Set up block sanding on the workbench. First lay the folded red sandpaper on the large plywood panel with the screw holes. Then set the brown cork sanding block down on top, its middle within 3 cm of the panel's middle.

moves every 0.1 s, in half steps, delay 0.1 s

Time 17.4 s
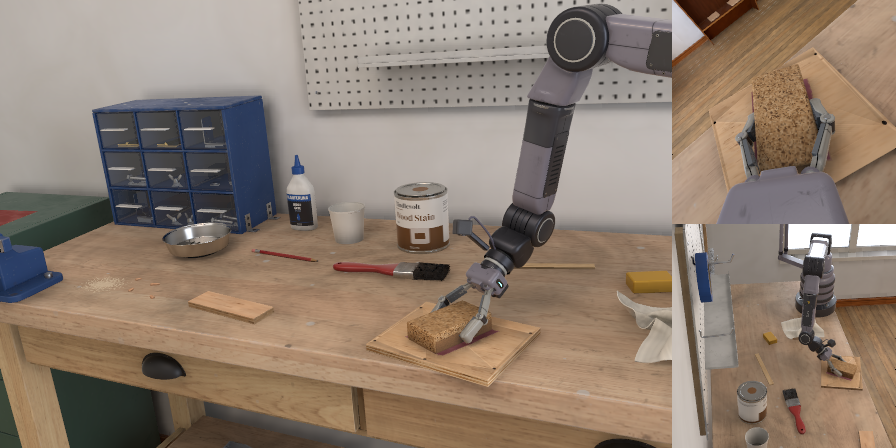C517 R534606473431558457447500585061

hold
hold
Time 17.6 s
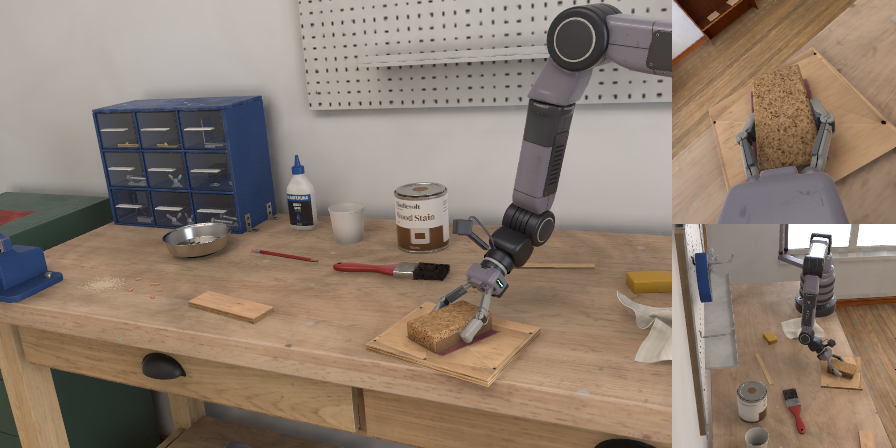C517 R534606473431559457447500585061

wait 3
R500500500500500500531
hold
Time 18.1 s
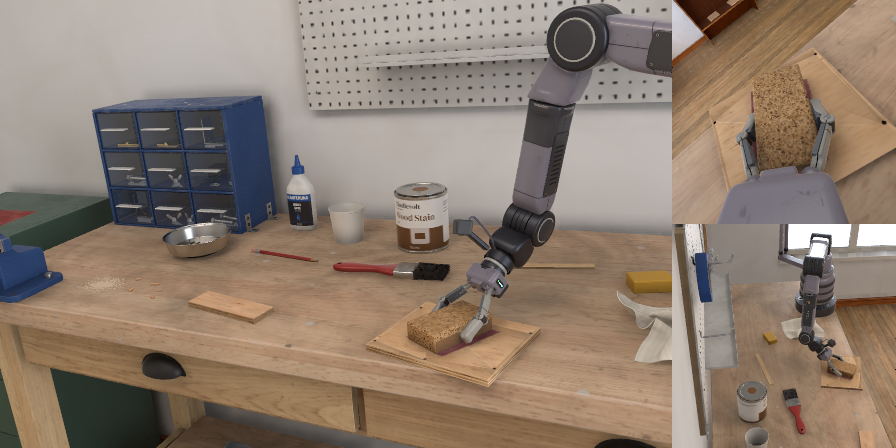C517 R534606473431559457447500585061

hold
hold
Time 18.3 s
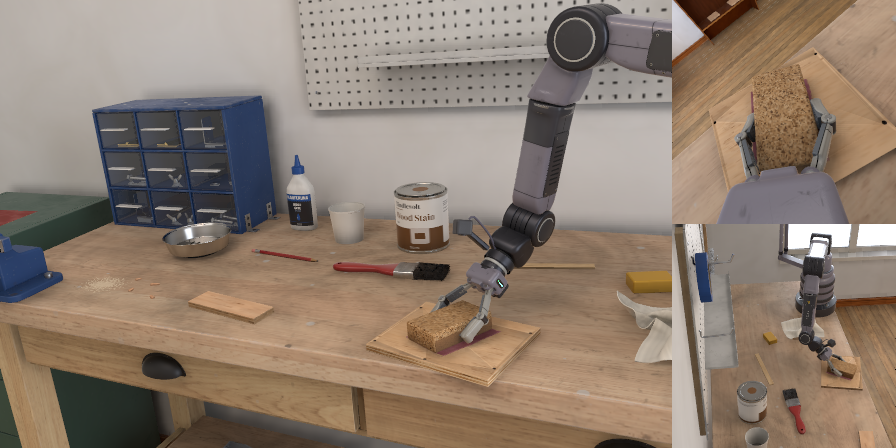C517 R534606473431559457447500585068

hold
hold
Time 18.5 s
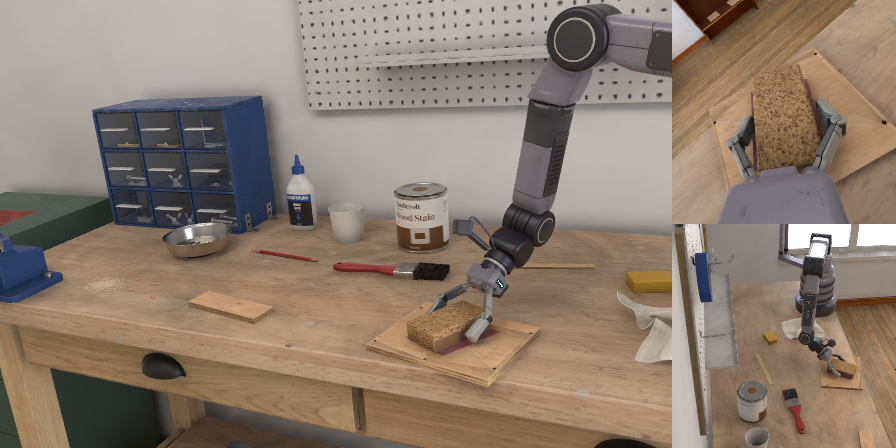C517 R534606473431559457447500585080

hold
hold
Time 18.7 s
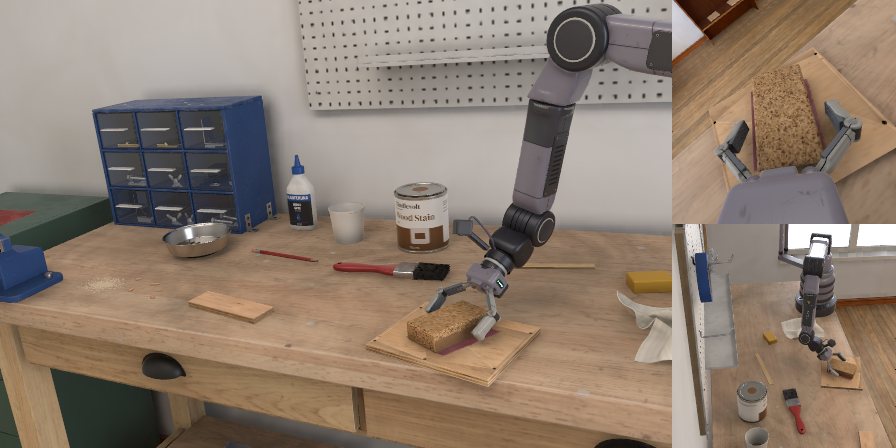C517 R534606473431559457447500585092

R501496501
R507478505
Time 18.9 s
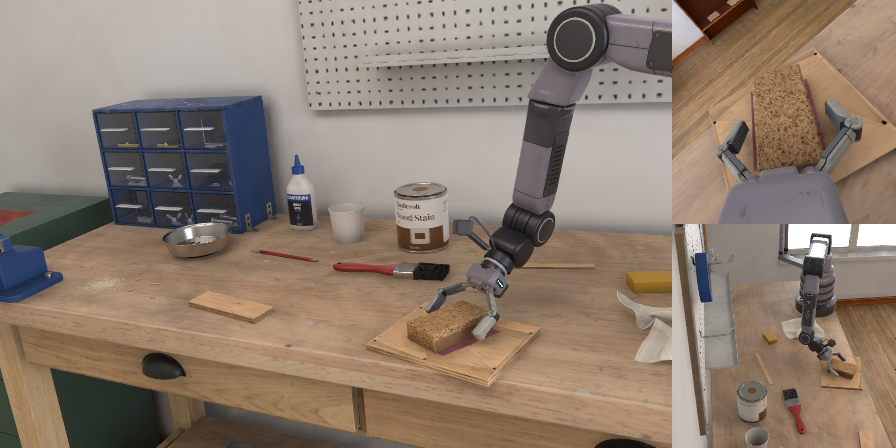C517 R534606473431559457447500585092

R514456509
R526434517
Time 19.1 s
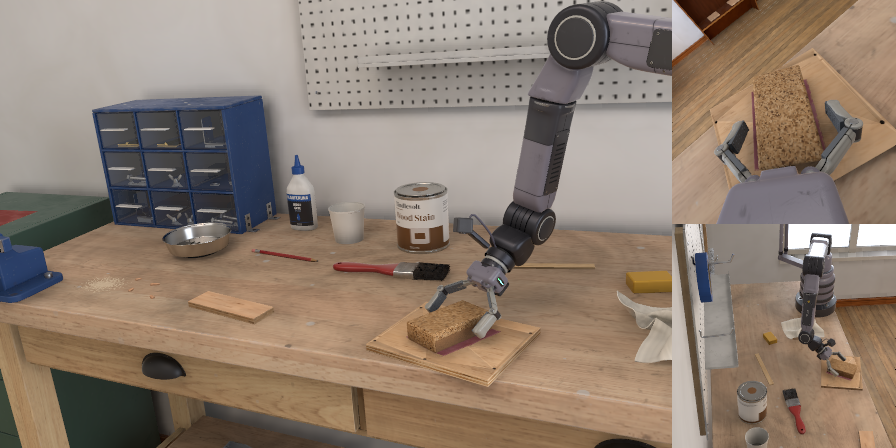C517 R534605474431559457447500585092

R534422523
R540422526
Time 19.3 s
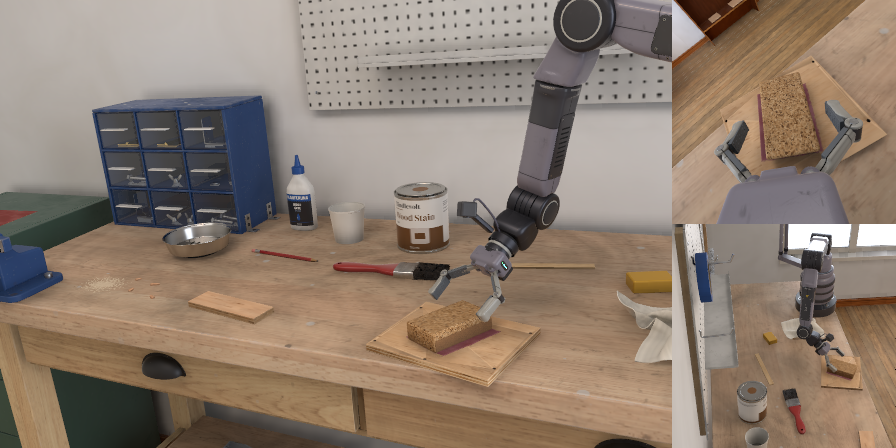C517 R538596476431559457447500585092

R540432523
R534448520
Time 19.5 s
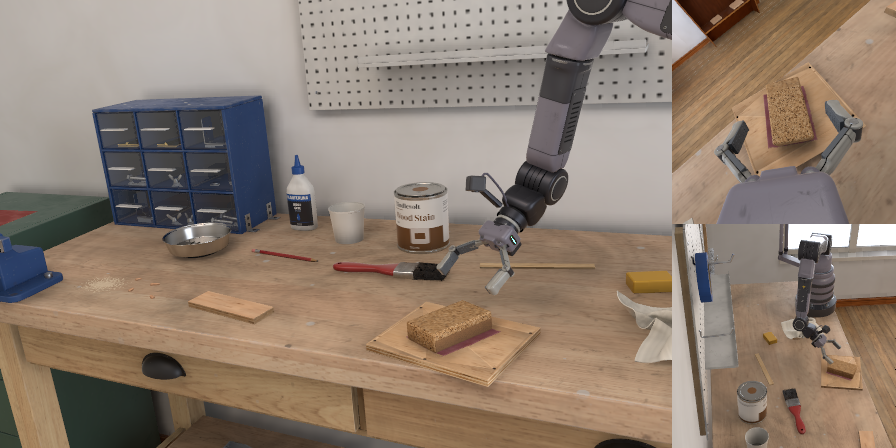C517 R542588479431559457447500585092

R525462516
R512480508
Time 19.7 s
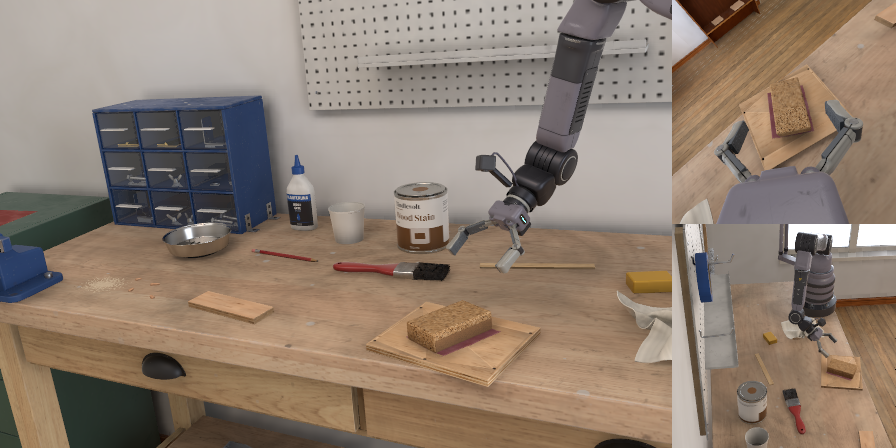C517 R546583480431559457447500585092

hold
hold
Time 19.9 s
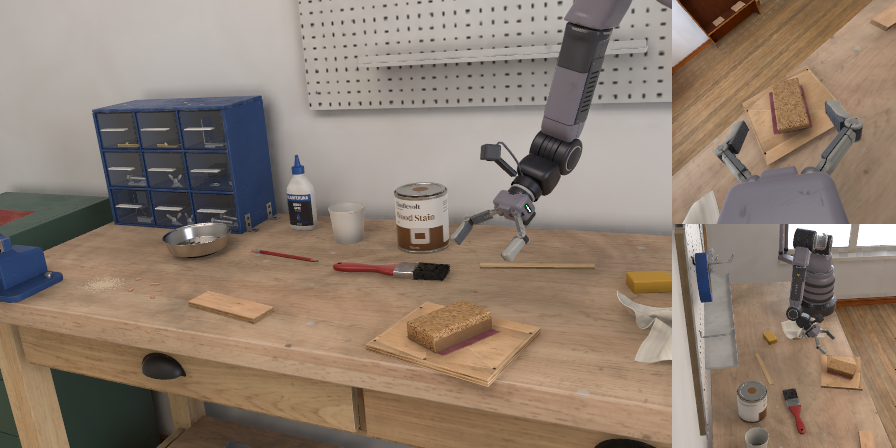C517 R547581481431559457447500585092

hold
hold
